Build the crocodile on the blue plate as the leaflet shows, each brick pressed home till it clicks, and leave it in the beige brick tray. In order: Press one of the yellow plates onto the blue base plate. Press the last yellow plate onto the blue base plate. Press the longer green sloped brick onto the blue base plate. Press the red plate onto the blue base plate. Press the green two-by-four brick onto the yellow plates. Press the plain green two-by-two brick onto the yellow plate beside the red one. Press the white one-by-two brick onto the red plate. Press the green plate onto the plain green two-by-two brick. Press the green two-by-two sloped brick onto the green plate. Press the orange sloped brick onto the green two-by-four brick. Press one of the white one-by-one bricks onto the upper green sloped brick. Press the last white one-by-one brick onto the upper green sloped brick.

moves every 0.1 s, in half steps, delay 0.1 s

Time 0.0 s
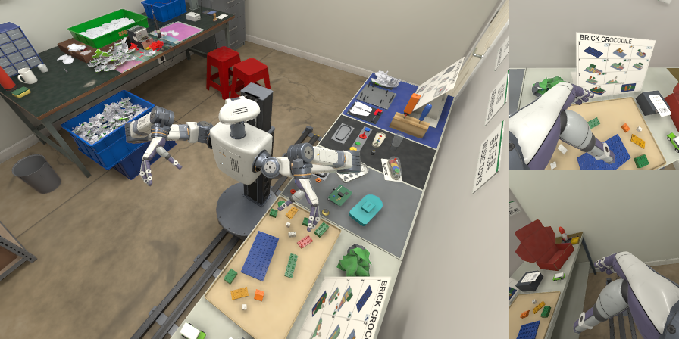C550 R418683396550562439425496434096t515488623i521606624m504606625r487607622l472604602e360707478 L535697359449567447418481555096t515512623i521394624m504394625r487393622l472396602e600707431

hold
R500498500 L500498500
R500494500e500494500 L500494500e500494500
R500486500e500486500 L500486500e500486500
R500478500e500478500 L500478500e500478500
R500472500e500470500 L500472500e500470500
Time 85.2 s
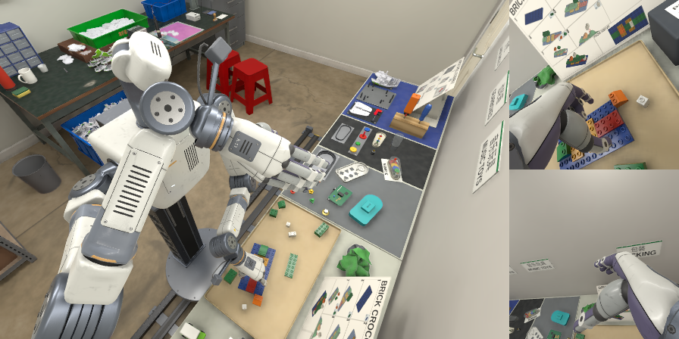C550 R519583329560562550566496425096t515488623i521606624m504606625r487607622l472604602e437607270 L498749324500600501406500534057t518500625i515401625m506456574r490459566l479461559e488718413

Lt498508498
hold
hold
L509486508498502500500t500488501i500511501e517496509
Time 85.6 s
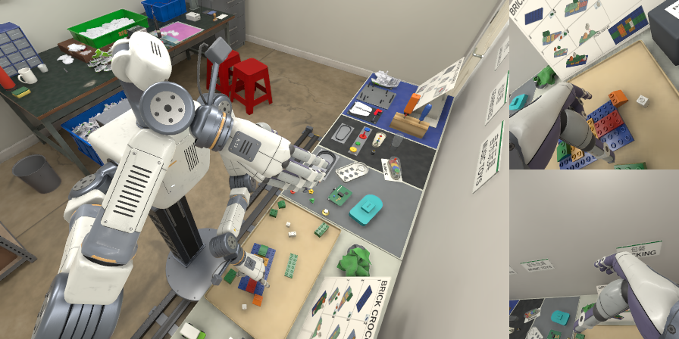C550 R519583329560562550566496425096t515488623i521606624m504606625r487607622l472604602e437607270 L498749323500600501406500534072t515512623i515395624m506456574r490459566l479461559e488718413

L521472518496504501500t500489501
L547468536491508503500t500486501i500513501
L566476554487512506500t499488500i499513500
L586486569485514507500t499487500i499513500
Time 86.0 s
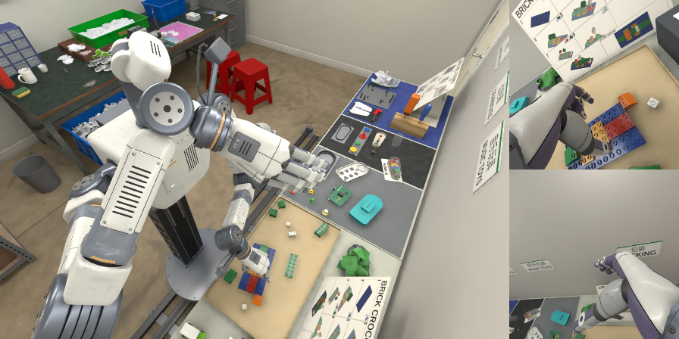C550 R519583328560562550566496425096t515488623i521606624m504606625r487607622l472604602e437607270 L504745327499600497407500537052t516499624i515408625m506456574r490459566l479461559e492717417

L595492575483516507500t500487500i500512500e557482619
L598500578483516507500t500499500i500501500e556472625
L598502578482516509500t501490499i501511499m500500499r500500499l500500499e554460625
L596502577482516509500t500498500i500504500m500500501r500501500l500500501
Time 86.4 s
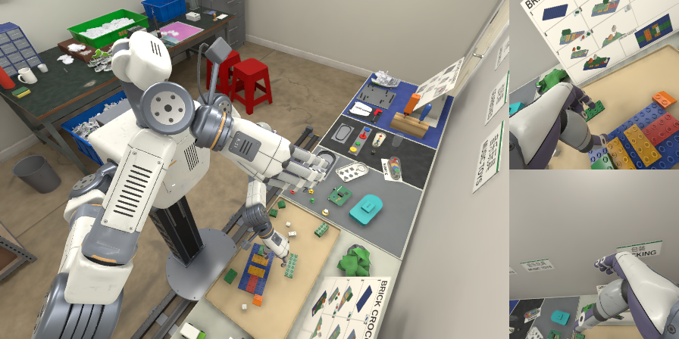C550 R519583329560562550566496425096t515488623i521606624m504606625r487607622l472604602e437607270 L521744341493599487411500547035t515488625i515419625m506456574r490459566l479461559e502714438

L598500578482516509500t500497500i500504500
L596500579484518509500t500496500i500505500m500500501l500500501
L598500578484518511500t501482497i502518496m500500497r500500498l500500498
L598500578484516511500t500495499i500505499m500500499r500499500l500500499
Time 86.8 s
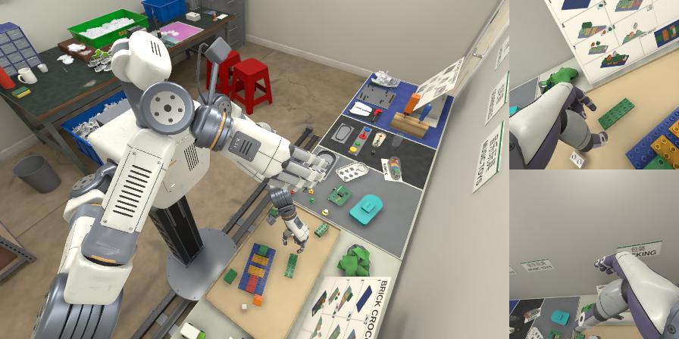C550 R519583329560562550566496425096t515488623i521606624m504606625r487607622l472604602e437607270 L540743355485596478417500556025t515482624i515427625m507456574r490460566l479461560e511705459

L599502576484516513500t499503500i499493501m500500501
L597502575484516513500m500500502r500500501l500500501
L601502576484516513500t500506501
L593504573484514511500i500498500
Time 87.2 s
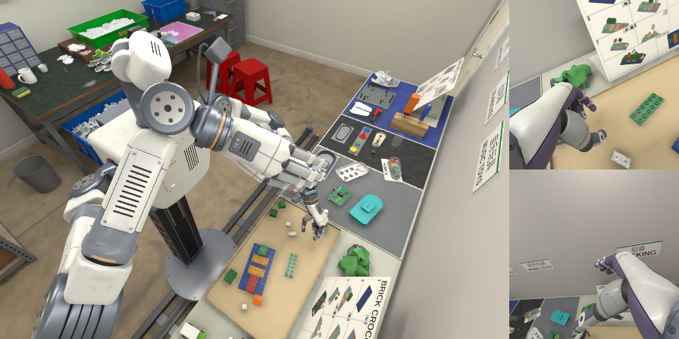C550 R519583329560562550566496425096t515488623i521606624m504606625r487607622l472604602e437607270 L558744368474592470424499565025t515481624i515425625m507457574r490460566l478461559e519690473

L584510565486512510500
L561518547490510509500
L540522529493508505500
L514518513
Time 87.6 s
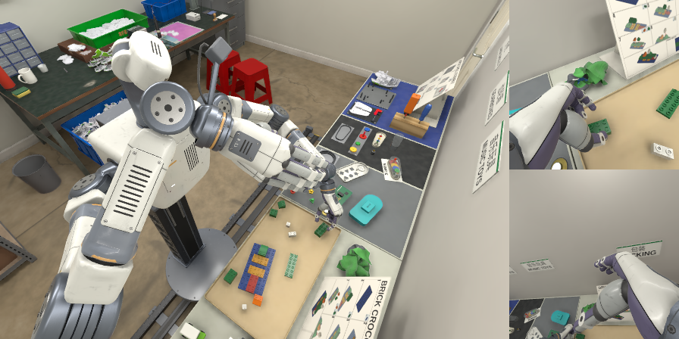C550 R519583329560562550566496425096t515488623i521606624m504606625r487607622l472604602e437607270 L573746379466587466429500571027t515482624i515424625m507457574r490460566l478461559e523684476

hold
L498502500
hold
hold
L500510500
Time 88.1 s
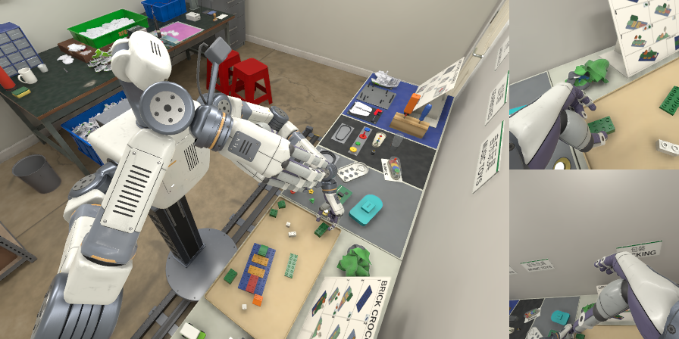C550 R519583329560562550566496425096t515488623i521606624m504606625r487607622l472604602e437607270 L574747380465587465430500571027t515482624i515424625m507457574r490460566l478461559e522685474

L498518500500500502500
L498530500
L498534500
L500536500
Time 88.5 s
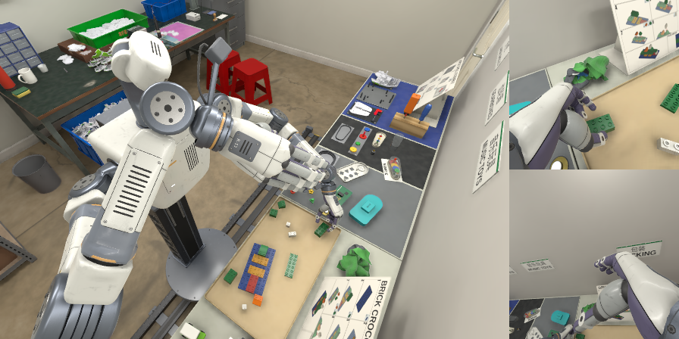C550 R519583329560562550566496425096t515488623i521606624m504606625r487607622l472604602e437607270 L574751380464587465430500572027t515482624i515424625m507457574r490460566l478461559e522687473

L500534500t500494500i500505500
L502528500
L500520500i500505500
L500510500t500496500i500505500
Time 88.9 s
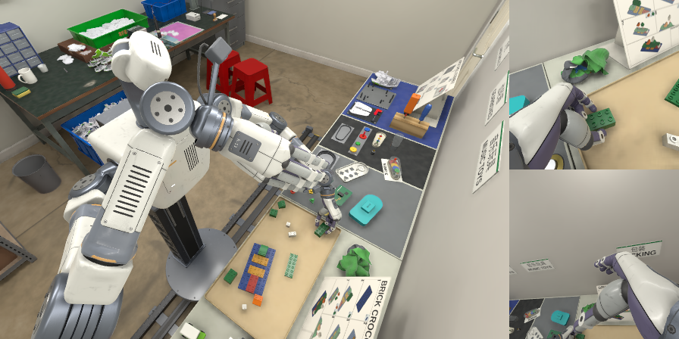C550 R519583329560562550566496425096t515488623i521606624m504606625r487607622l472604602e437607270 L574757380464587465430500572020t515477624i515428625m507457574r490460566l478461559e521690471

Lt500496500i500505500
Li500505500
Li500503499
Lt500491498i501510498m500500498r500500498l501500499
Lt501484495i502516495m500500497r500500497l501500497
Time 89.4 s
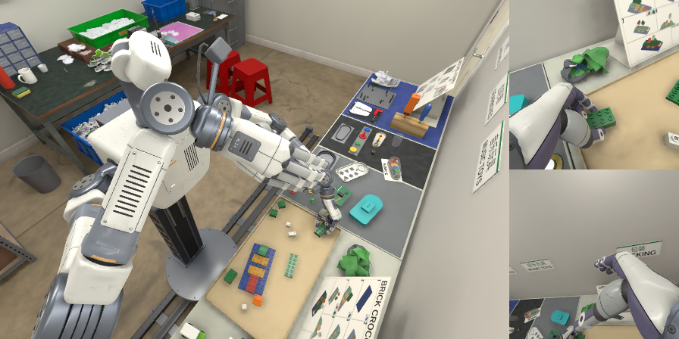C550 R519583329560562550566496425096t515488623i521606624m504606625r487607622l472604602e437607270 L574758380464587465430500571016t515475625i515431626m507457574r490460566l478461559e520691470

Lt502482495i503518495m500500497
L500492500t502481495i503519495m500500497r500500497
L500476500m500500497r500500497l500500498
L491458494500498500500m500500497l501500498e508472524
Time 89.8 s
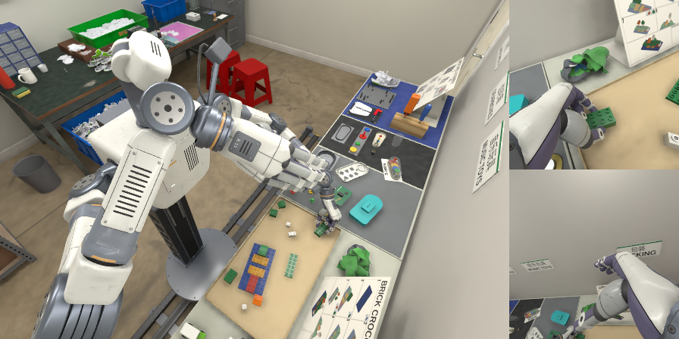C550 R519583329560562550566496425096t515488623i521606624m504606625r487607622l472604602e437607270 L574758380464587465430500571014t515474624i515433625m507456571r490460563l479461557e520691470

L474442485500494500500m500500497r500500497l501499498
L448446471500490500500i503519494m500500497r500500497l500499498
L424458459500486500500
L406478447500484500500m500500497r499499497l500500498
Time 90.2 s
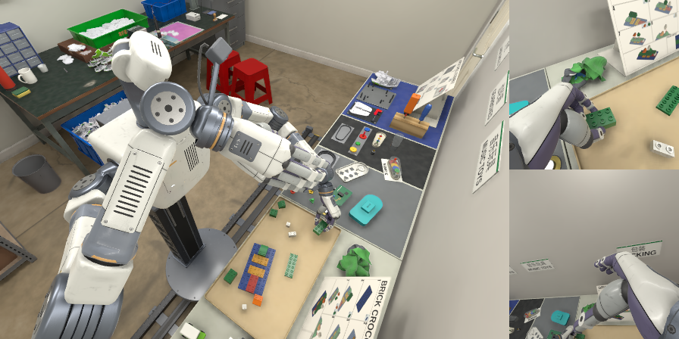C550 R519583329560562550566496425096t515488623i521606624m504606625r487607622l472604602e437607270 L569749378466587464428500569014t515474624i515433626m507456567r491460560l479460554e522685476

L396488442500482502500
L395496439500480502500m500500497l500499498
L397498440500480502500
L398500442500480500500m500499499r500498499
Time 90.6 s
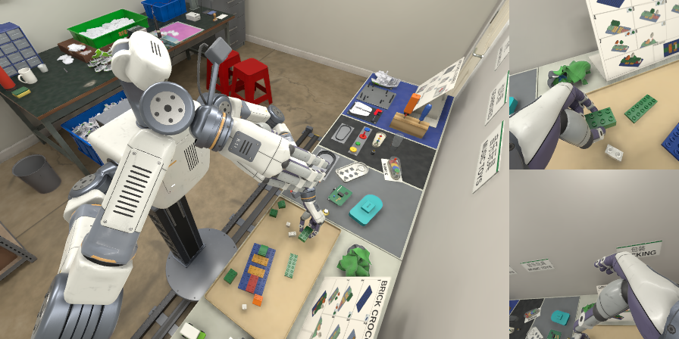C550 R519583329560562550566496425096t515488623i521606624m504606625r487607622l472604602e437607270 L551745368469587461421499561014t515474624i516433626m507456564r490459557l479459552e517688478

L398500442500480500500
L398502442500480500500
L399500440500480500500
L399500440500480498500
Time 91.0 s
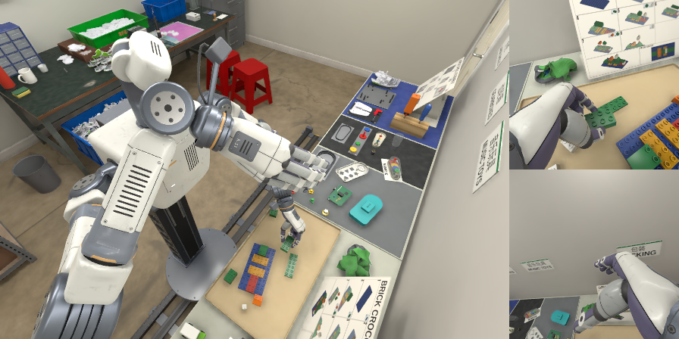C550 R519583329560562550566496425096t515488623i521606624m504606625r487607622l472604602e437607270 L531745357474587457413499550015t515474624i516433626m507455563r490458556l478459551e503704471

L398502442500480498500
L404508445500482500500
L417516453500484500500
L439528465500490500500
